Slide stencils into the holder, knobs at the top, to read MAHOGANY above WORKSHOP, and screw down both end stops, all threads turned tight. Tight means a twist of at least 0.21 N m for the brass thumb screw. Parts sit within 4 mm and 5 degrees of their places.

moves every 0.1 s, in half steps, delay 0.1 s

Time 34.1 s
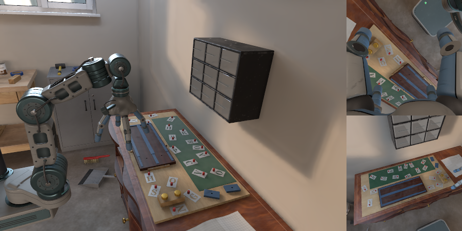C525 R455607440500600500460500592160t500407658i593500658m500593658r407500658e393572418

hold
B501500503
B503500512
B505500524
R501500503 B507500536
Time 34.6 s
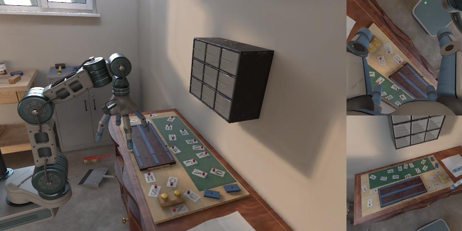C525 R456607442500600500458500591160t500407658i593500658m500593658r407500658e394572419

B510500546
R499500502 B513501555
B514501563
B515501569
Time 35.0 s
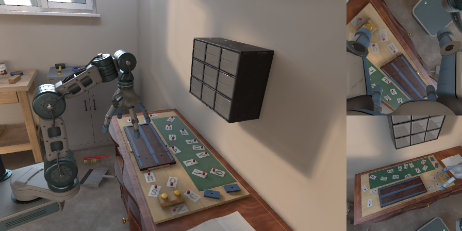C525 R457607462500600500445500584160t500407658i593500658m500593658r407500658e398572428

R499500502 B516501573
B517501576
B518501578
B518501577
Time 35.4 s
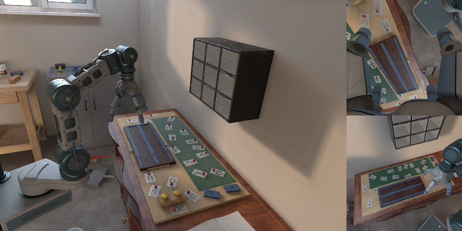C525 R452608491500600500428500569160t500407658i593500658m500593658r407500658e403572444

B517501575
B516501571
B514501565
B513501557
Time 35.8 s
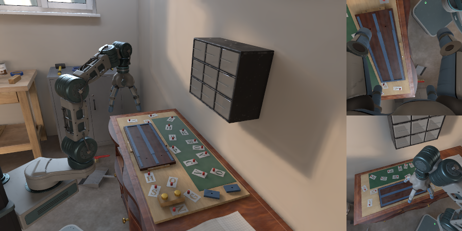C525 R442607518500600500414500552160t500407658i593500658m500593658r407500658e404572462

B511501548
R501500498 B509501538
B506501527
B504500516
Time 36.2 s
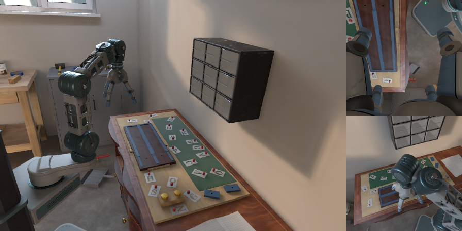C525 R432608533500600500408500539160t500407658i593500658m500593658r407500658e402572474

R503500499 B502500505
R503500499 B503500493
B506500481
B510500469
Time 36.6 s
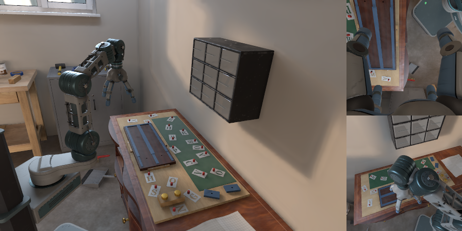C525 R432607534500600500408500539160t500407658i593500658m500593658r407500658e402572476

R502500501 B514500458
R501500498 B517500449
B520499441
R501500498 B523499433
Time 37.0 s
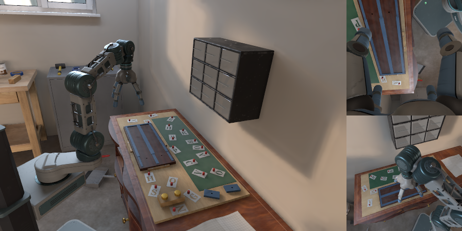C525 R446607530500600500414500550160t500407658i593500658m500593658r407500658e408572476

B525499428
B527498423
B528498420
R503500499 B528498419
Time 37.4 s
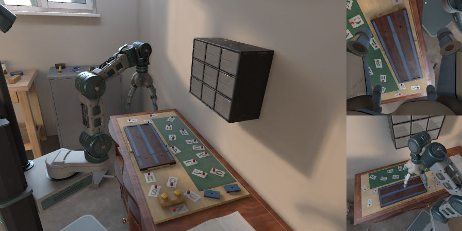C525 R468607518500600500427500568160t500407658i593500658m500593658r407500658e418572474

B527498421
B526498423
B525498428
B523498435
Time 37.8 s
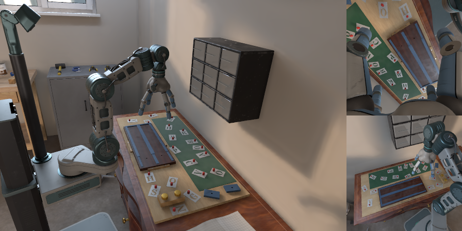C525 R488607500500600500445500583160t500407658i593500658m500593658r407500658e429572469

B521498442
B518499451
R499500502 B514499461
B510499472
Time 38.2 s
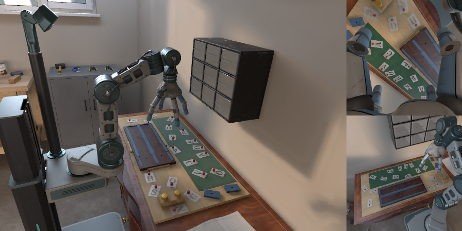C525 R499608485500600500459500591160t500407658i593500658m500593658r407500658e436572464

B506499482
R498500504
hold
hold
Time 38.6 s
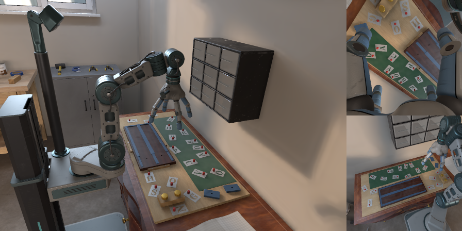C525 R501608481500600500464500593160t500407658i593500658m500593658r407500658e438572462

hold
hold
R495508517500504500500t500512500i488500500m500488500r512500500 B500500500
R488516539500510500500
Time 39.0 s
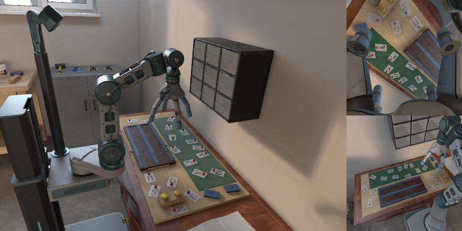C525 R501608482500600500464500593160t500407658i593500658m500593658r407500658e438572462

R481526566500520500500t500511500i489500500m500489500r511500500
R474534584500530500500t500510499i490500499m500490499r510500499
R470542600500538500500t500511500i490500500m500490500r510500500
R468546608500544500500t500511500i489500500m500489500r511500500
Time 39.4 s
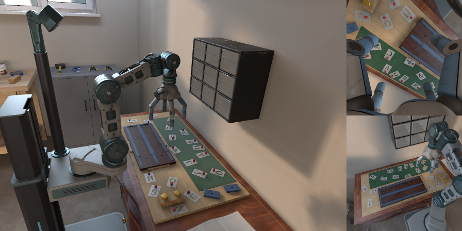C525 R497614496500600500480500598135t500423658i578500658m500578658r422500658e436572465

R468546608502548501500t500512500i489500500m500489500r511500500
R469544606502552501500t500511500i489500500m500489500r511500500
R469544606502556501500t500511500i489500500m500489500r511500500
R469544606500558500500t500512500i489500500m500489500r511500500
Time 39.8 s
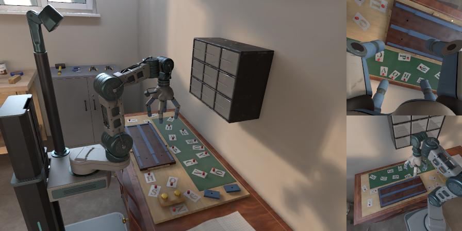C525 R490624519500600500516500599108t500438658i565500658m500565658r435500658e437572472

R468544604500560500500t500512500i489500500m500489500r511500500
R469540602501560498500t500512500i489500500m500489500r511500500
R471540603503562499500t500512500i488500500m500488500r512500500
R471540603502562501500t500513500i488500500m500488500r512500500
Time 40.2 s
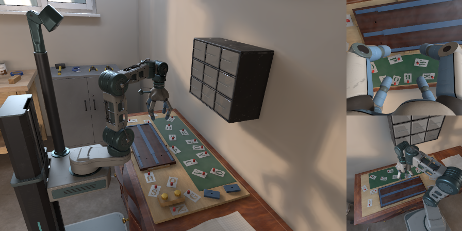C525 R484633541500600499557501582081t500452658i552500658m500552658r448500658e439572484

R471542603502562501500t500513500i487500500m500487500r513500500
R471542603503562499500t500513500i487500500m500487500r513500500
R471544601503560499500t500513499i487500499m500487499r513500499
R471544603502560501500t500513499i487500499m500487499r513500499
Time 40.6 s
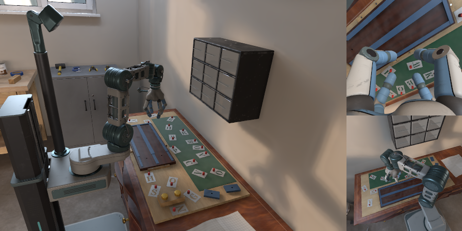C525 R478642563500600499587500548050t500469658i538500658m500538658r462500658e441572499

R471544603502560501500t500513500i487500500m500487500r513500500e511512584
R470544604502558501500t500504500i488500500m500488500r512500500e507518587
R472544605503554499500t500505500i488500500m500488500r512500500e501522591
R471546607503552499500t500505499i494500498m500494498r506500498e498526594
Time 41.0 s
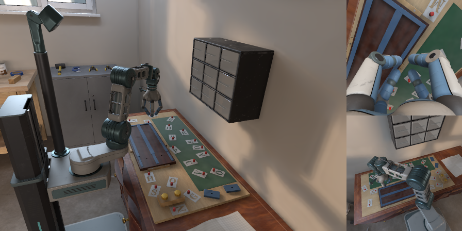C525 R471652585499600499600501508023t500481657i523500658m500523658r477500658e443575518

R469548606503550499500t500514494i484500491m500484491r516500491
R470552604503546499500t500503498i494500497m500494497r506500497
R475560591501538498500t500508495i483500492m500483492r517500492
R482568570500530500500t500495503i507500504m500507504r493500504
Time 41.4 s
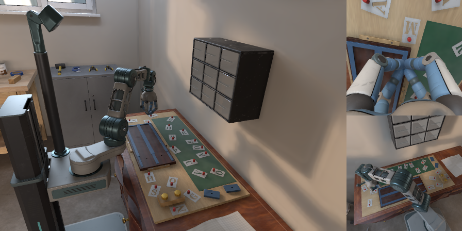C525 R465663607500600499596500473004t500489654i513500654m500512653r487500654e442581538

R493560538502518501500t500498502i504500502m500505502r496500502
R499546513503508499500m500504502
R502524501i499500500m500499500r501500500
R502508501502500501500t500507496i488500494m500488494r512500494
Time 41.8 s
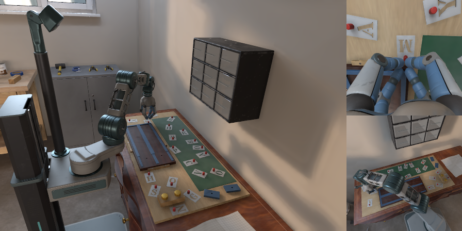C525 R463674614500600499592499462010t500487656i516500656m500515655r484500656e441588549

R502500501502500501500t500513492i479500488m500479488r521500488
R503498499t500511494i483500490m500483490r517500490
Rt500495503i505500503m500506503r495500503
Rt500496502i504500502m500504502r496500502
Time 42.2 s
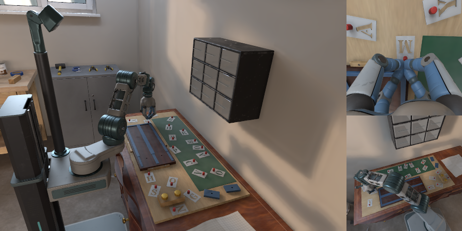C525 R463675614500600500592500461001t500490654i510500653m500510653r490500653e441588549

Rt500494503i506500504m500507504r494500504
R500508500i503500502m500503502r497500502
R502526501500498500500
R504534502m500501501
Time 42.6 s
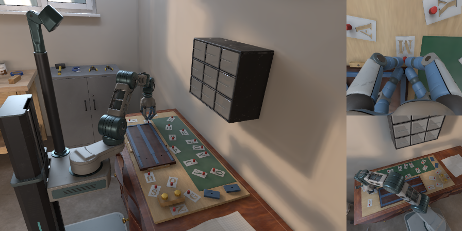C525 R463676614500600500592500462013t500484657i516500657m500516657r484500657e442588549

R502530501
R498518504
R495508511
R493502517
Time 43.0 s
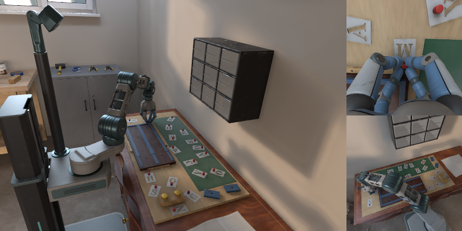C525 R463681615500600500593500462014t500484658i516500657m500517657r484500657e442590551

R493500517
R495496511
R498492504
R501484498t500496500i504500500m500503500r496500500
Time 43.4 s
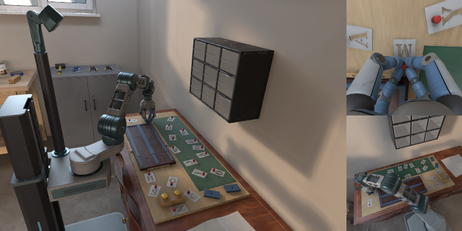C525 R462681618500600500593500462014t500484658i516500657m500517658r484500657e441591554

R501478498
R503478499t500497500
R502484496
R502490496
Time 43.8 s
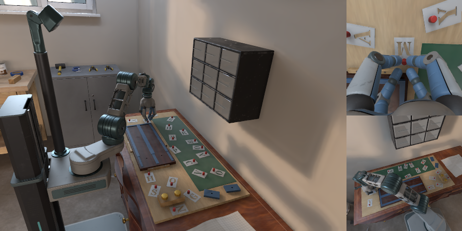C525 R462677618500600500593500462020t500480658i519500657m500519658r480500657e441590553

hold
hold
hold
R500518500
R498534499500498500500t500505500i496500500m500495500r504500500
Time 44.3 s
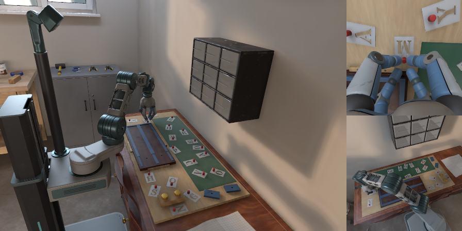C525 R463676618500600500593500462021t500480658i520500657m500520658r480500657e441589552

R498532499
R500518500t500505500i496500500m500495500r504500500
R500508500t500505500i496500500m500495500r504500500
Rt500504500i496500500m500496500r504500500
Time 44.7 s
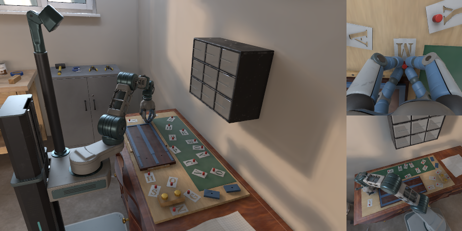C525 R462682618500600500593500463012t500485658i516500657m500515658r484500657e442591553

Rt500500499i496500500m500499499r504500500
Rt500504498i496500498m500494497r504500498
Rt500507496i491500495m500489494r508500495
Rt500510495i488500492m500485492r511500493
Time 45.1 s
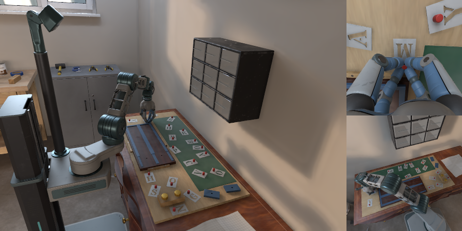C525 R462682618500600500593500463008t500487657i514500658m500514658r487500657e442591554

Ri488500493
hold
Rt500508496i489500494
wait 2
R501480498
